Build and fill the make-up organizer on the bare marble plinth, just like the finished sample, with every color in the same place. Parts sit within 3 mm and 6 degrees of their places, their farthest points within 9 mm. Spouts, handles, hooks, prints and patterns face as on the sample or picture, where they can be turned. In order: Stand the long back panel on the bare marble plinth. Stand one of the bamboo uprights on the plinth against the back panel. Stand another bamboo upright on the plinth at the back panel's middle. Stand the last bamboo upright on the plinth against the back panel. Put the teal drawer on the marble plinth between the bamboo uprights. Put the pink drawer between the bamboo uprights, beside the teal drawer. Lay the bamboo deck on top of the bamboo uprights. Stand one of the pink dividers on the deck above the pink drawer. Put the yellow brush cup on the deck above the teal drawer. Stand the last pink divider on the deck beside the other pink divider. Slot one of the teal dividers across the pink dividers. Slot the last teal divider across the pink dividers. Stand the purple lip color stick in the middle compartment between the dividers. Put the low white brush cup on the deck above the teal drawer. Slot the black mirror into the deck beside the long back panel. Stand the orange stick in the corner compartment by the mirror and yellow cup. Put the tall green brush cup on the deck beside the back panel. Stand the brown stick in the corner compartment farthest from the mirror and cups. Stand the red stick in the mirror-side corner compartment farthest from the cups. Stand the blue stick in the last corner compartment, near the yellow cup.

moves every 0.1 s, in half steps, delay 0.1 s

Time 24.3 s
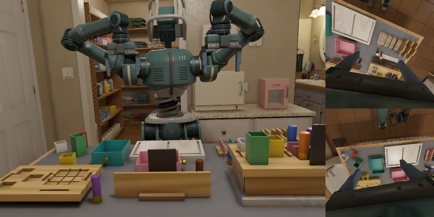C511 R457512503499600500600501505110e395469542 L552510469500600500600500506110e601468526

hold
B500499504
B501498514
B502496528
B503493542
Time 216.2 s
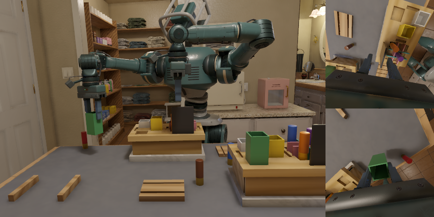C511 R434550479500600497412502547043e419492554 L512534451499600500508500600041e587480468

R596450483496472498500e526476471 L525554401
R598450481498472497500 L523558402
R598450481498472497500 L523562405499500498500
R598450481497472500500 L523564405
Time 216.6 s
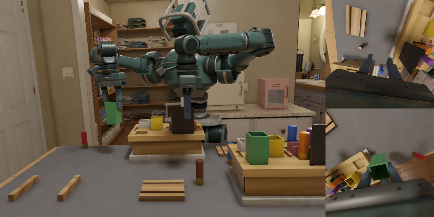C511 R454539475502600495404504528043e425487548 L518546430499600501508499600041e585488466

R595456481496472498500 L522564408
R589482483498474497500 L518566423
R577516484498478497500 L512566442
R547550490499486498500 L505552466
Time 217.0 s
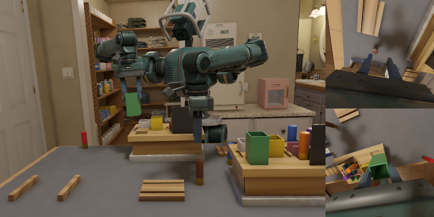C511 R473535471505600494401505510043e433485540 L522560414500600501508499600041e578497464

R518568497 L501532487
R500556500 L499514498
R497532500
R500514500
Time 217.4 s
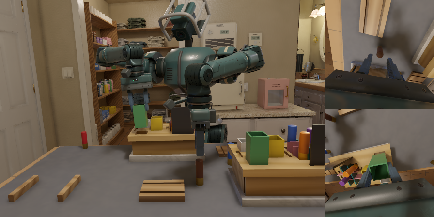C511 R475545471505600494400506507043e433490538 L522564412500600500508500600041e576500464

hold
hold
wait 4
R499504498
R498510497
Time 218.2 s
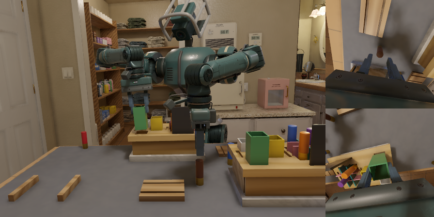C511 R475547471505600494400506508043e433491538 L522564412500600500508500600041e577500464

R498512497
R499512498
R500510500
R500510500
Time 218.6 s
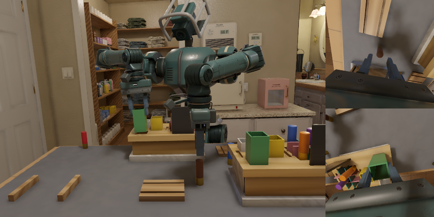C511 R475549471505600494400506507043e433492538 L522564412500600500508500600041e577500464

R498506501
R498504504
R500506503504500502500
R503510498506500505500
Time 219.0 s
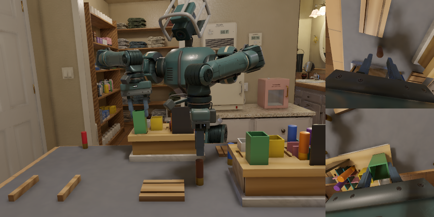C511 R475550471505600494400506507043e433493538 L522564412500600500508500600041e577500464

R504514495509500509500
R505514494509500509500
R504510495506500505500
R500506497
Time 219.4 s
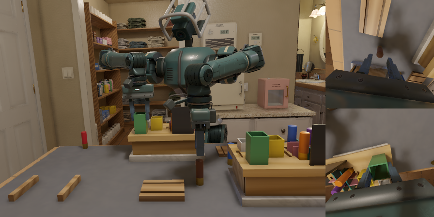C511 R476553470500600500400500508043e438493534 L522564412500600500508500600041e577500464

R500504500
hold
hold
R500504500500500500511
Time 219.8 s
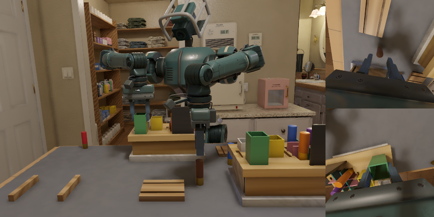C511 R476553470500600500400500508043e438494534 L522564412499600500508500600041e577500464

hold
hold
hold
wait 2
L498512501
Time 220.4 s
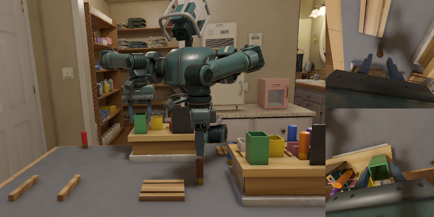C511 R476554470500600500400500508054e438494534 L522564412500600500508500600041e577500464

L498526501
L498540501
L500542500e492514499
L500538500
